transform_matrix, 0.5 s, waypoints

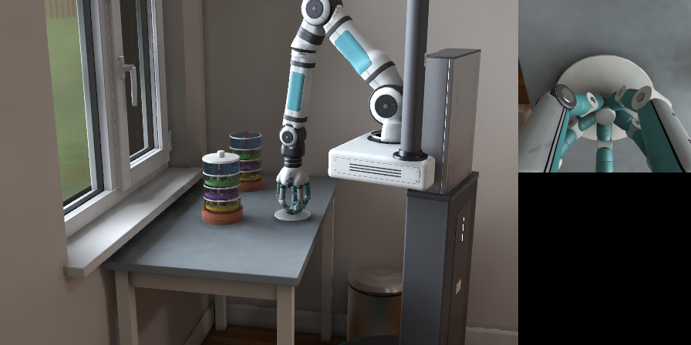R 395 -3 29, 0 -1 -100, 85 -53 0, 16, tips 0 -16 145, 15 -5 144, 9 13 144, -10 13 145, -15 -5 144. Base. Camera -601 1783 713, 51 -82 -26, -85 -53 -1
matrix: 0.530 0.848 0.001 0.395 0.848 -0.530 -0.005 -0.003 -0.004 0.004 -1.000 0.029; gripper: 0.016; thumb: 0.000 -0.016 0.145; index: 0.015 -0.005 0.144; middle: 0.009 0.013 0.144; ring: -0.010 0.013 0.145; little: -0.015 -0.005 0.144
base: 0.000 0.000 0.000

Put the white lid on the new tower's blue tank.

matrix: 0.530 0.848 0.001 0.416 0.848 -0.530 -0.006 -0.016 -0.004 0.004 -1.000 0.115; gripper: 0.001; thumb: 0.000 0.001 0.134; index: -0.009 0.002 0.127; middle: -0.006 -0.009 0.127; ring: 0.006 -0.008 0.127; little: 0.009 0.003 0.127
